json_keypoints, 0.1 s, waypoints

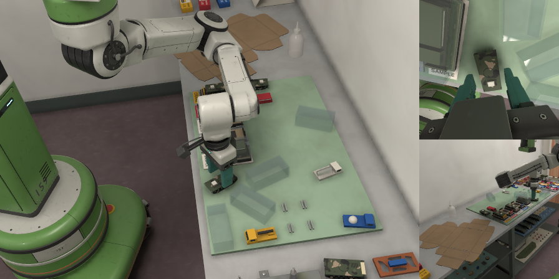R 587 -11 51, 0 0 -100, 74 -68 0, 52. Base. Camera 802 -723 935, -22 67 -71, 97 24 -8
{"arm": {"points": [587.4, -11.4, 171.3, 561.1, 13.3, 51.4, 613.8, -35.1, 51.2]}, "base": [0.0, 0.0, 0.000]}

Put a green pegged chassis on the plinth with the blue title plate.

{"arm": {"points": [587.6, -11.3, 153.4, 561.2, 13.3, 33.5, 614.0, -35.0, 33.3]}, "base": [0.4, 0.0, 0.000]}
